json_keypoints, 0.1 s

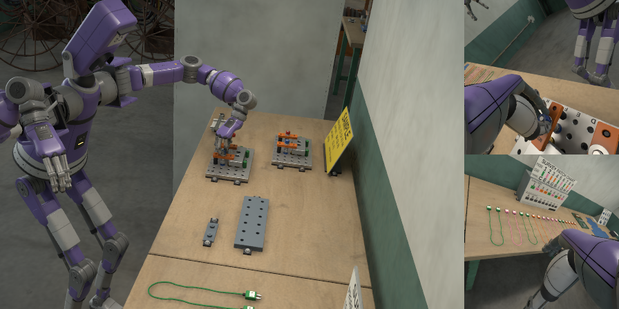R 375 -406 318, 0 0 -100, 92 -38 0, 96, tips 15 -12 123, 21 106 124, 4 106 125, -13 107 122. L 465 340 88, 1 0 -100, 25 97 0, 10, tips 16 -34 124, 23 -58 125, 6 -59 125, -11 -43 55. Base. Camera 1193 -1091 954, -38 79 -48, 88 47 7
{"right": {"points": [374.4, -406.3, 438.4, 321.1, -383.8, 318.3, 428.3, -428.2, 318.4], "thumb": [15.0, -12.1, 123.1], "index": [21.1, 105.7, 124.2], "middle": [4.0, 106.3, 125.3], "ring": [-12.5, 106.7, 121.6]}, "left": {"points": [463.7, 339.7, 208.3, 468.2, 354.3, 88.4, 460.9, 325.5, 88.3], "thumb": [16.0, -34.0, 123.8], "index": [23.3, -57.9, 124.6], "middle": [6.1, -59.5, 124.8], "ring": [-10.7, -43.1, 55.3]}, "base": [0.0, 0.0, 0.000]}

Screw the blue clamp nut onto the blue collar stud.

{"right": {"points": [374.7, -406.8, 438.4, 321.4, -384.1, 318.4, 428.5, -428.5, 318.4], "thumb": [14.9, -12.0, 123.1]}, "left": {"points": [465.6, 339.4, 209.3, 472.8, 346.8, 89.3, 460.0, 331.5, 89.3], "thumb": [14.4, -47.3, 119.1], "index": [22.3, -53.4, 123.3], "middle": [5.7, -53.6, 122.3], "ring": [-10.8, -43.2, 55.3]}, "base": [0.1, 0.1, 0.000]}
